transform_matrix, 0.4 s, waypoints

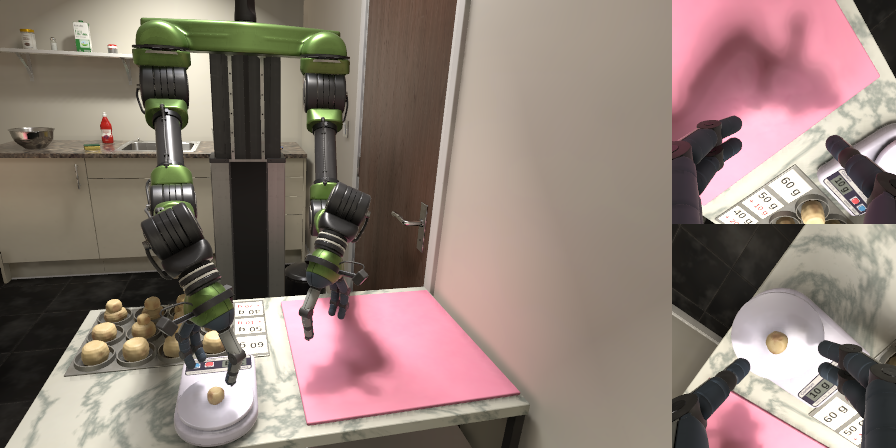R 743 -87 105, -1 0 -100, -71 -71 1, 65, tips 0 -42 146, 12 40 147, -12 40 147. L 645 122 112, 0 0 -100, 70 -71 0, 80, tips 0 49 145, 12 -48 146, -12 -48 147. Base. Camera 1361 -34 563, -92 22 -32, 22 97 4
right matrix: 0.706 -0.708 -0.015 0.743 -0.708 -0.706 0.001 -0.087 -0.011 0.010 -1.000 0.105; gripper: 0.065; thumb: 0.000 -0.042 0.146; index: 0.012 0.040 0.147; middle: -0.012 0.040 0.147
left matrix: 0.710 0.704 0.003 0.645 0.704 -0.710 -0.001 0.122 0.002 0.003 -1.000 0.112; gripper: 0.080; thumb: 0.000 0.049 0.145; index: 0.012 -0.048 0.146; middle: -0.012 -0.048 0.147
base: 0.000 0.000 0.000

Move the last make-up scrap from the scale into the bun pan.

right matrix: 0.705 -0.709 -0.004 0.753 -0.709 -0.705 0.000 -0.081 -0.002 0.003 -1.000 0.102; thumb: 0.000 -0.041 0.145; middle: -0.012 0.040 0.146
left matrix: 0.710 0.704 0.000 0.642 0.704 -0.710 0.002 0.127 0.001 -0.001 -1.000 0.111; gripper: 0.081
